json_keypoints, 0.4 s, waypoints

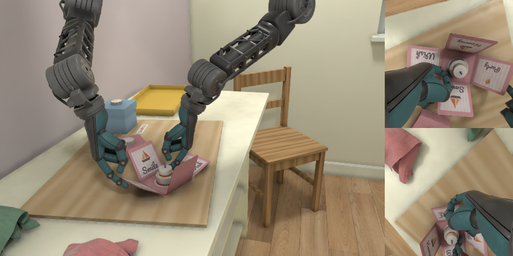R 449 -121 103, -14 85 -50, 8 -50 -86, 0, tips 33 78 94, 29 110 121, 5 40 64, -10 38 59. L 338 -107 75, 16 -91 -39, 6 -38 92, 0, tips 32 -78 94, 28 -108 122, 5 -40 64, -10 -38 58. Base. Camera 1108 81 448, -92 -11 -38, -10 99 -4
{"right": {"points": [466.6, -223.3, 163.8, 448.6, -116.2, 111.9, 450.2, -126.1, 94.6], "thumb": [33.0, 77.8, 94.4], "index": [29.3, 109.9, 121.4], "middle": [5.1, 40.3, 64.3], "ring": [-9.7, 37.6, 59.0]}, "left": {"points": [319.6, 2.3, 121.7, 339.0, -110.5, 84.5, 337.8, -102.9, 66.0], "thumb": [32.4, -77.9, 94.1], "index": [28.4, -108.0, 121.6], "middle": [5.2, -40.1, 63.9], "ring": [-10.1, -37.6, 58.5]}, "base": [0.0, 0.0, 0.000]}

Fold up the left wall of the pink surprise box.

{"right": {"points": [427.4, -195.8, 189.5, 408.5, -88.5, 138.1, 410.1, -98.4, 120.8], "thumb": [32.5, 78.0, 94.8], "index": [29.1, 109.7, 121.5], "ring": [-9.7, 37.6, 58.9]}, "left": {"points": [319.0, 2.9, 120.9, 338.3, -109.6, 82.6, 337.0, -101.8, 64.2], "thumb": [33.2, -78.0, 94.5], "index": [29.5, -114.1, 119.2], "middle": [5.2, -40.1, 64.3], "ring": [-10.2, -37.7, 59.3]}, "base": [0.1, 0.0, 0.001]}
